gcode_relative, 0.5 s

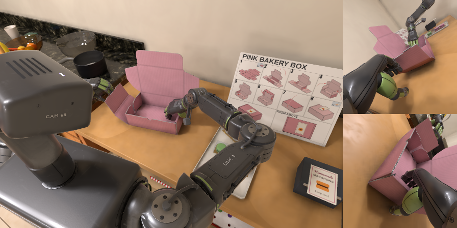R 546 -22 19, 30 1 -96, -7 100 -1, 68, tips 15 5 125, 20 88 125, 4 88 125, -13 84 122, -27 86 109. L 518 351 77, 20 -53 -82, -28 78 -57, 46, tips 15 -16 125, 21 -77 126, 4 -77 125, -13 -78 122, -27 -79 109. Base. Camera -79 -308 714, 64 33 -69, 40 -92 -7

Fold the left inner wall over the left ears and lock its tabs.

T1 G91 G1 X0.4 Y-0.2 Z-0.2 A0.0 B0.0 C0.0 S68.1
T1 M100 (thumb) 0.6 0.9 -0.2
T1 M100 (index) 0.0 1.0 0.1
T2 G91 G1 X9.2 Y-85.4 Z5.7 A-4.8 B-4.6 C-8.1 S54.8
T2 M100 (little) 0.0 -2.9 0.1
